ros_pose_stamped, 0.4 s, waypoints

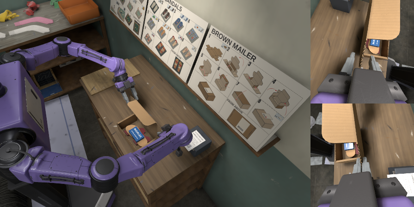R 607 -206 972, -15 60 -79, 97 23 -1, 6. L 547 56 977, 12 -61 -79, -98 -22 2, 45. Base. Camera 375 -688 1884, 24 57 -78, 92 -40 -1
right_pose: {position: {x: 0.6068, y: -0.2062, z: 0.9717}, orientation: {x: -0.590, y: -0.739, z: -0.198, w: 0.258}}
right_gripper: {position: 0.0064}
left_pose: {position: {x: 0.5473, y: 0.0556, z: 0.9772}, orientation: {x: 0.740, y: -0.588, z: 0.250, w: 0.211}}
left_gripper: {position: 0.0448}
base: {forward: 0.0000, left: 0.0000, turn_left: 0.000}

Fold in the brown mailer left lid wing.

right_pose: {position: {x: 0.6067, y: -0.2062, z: 0.9717}, orientation: {x: -0.590, y: -0.739, z: -0.197, w: 0.258}}
right_gripper: {position: 0.0002}
left_pose: {position: {x: 0.5480, y: 0.0512, z: 0.9719}, orientation: {x: 0.739, y: -0.589, z: 0.251, w: 0.210}}
left_gripper: {position: 0.0005}
